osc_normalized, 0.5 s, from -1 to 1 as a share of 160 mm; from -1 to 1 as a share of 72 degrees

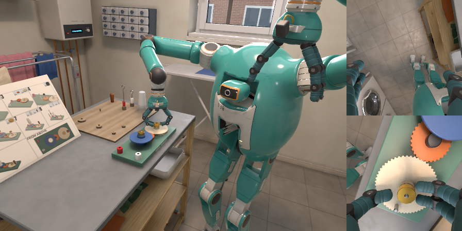R 335 -251 52, 2 4 -100, 81 -59 -1, 33, tips 0 -26 130, 12 25 130, -12 24 131. L 396 279 404, 0 0 -100, 0 -100 0, 126, tips 0 75 145, 12 -74 147, -12 -74 147. Base. Camera 899 482 540, -61 -67 -42, -76 65 5

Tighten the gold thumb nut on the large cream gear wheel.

[0.002, -0.013, -0.002, -0.017, -0.031, 0.809, 0.47, 0.000, 0.000, 0.000, 0.000, 0.000, 0.000, 0.000, 0.000, 0.000, 0.000, 0.000, 0.000, 0.000, 0.000, 0.000, -1.00, 0.000, 0.000, 0.000, 0.000, 0.000, 0.000, 0.000, 0.000, 0.000, 0.000, 0.000, 0.000]
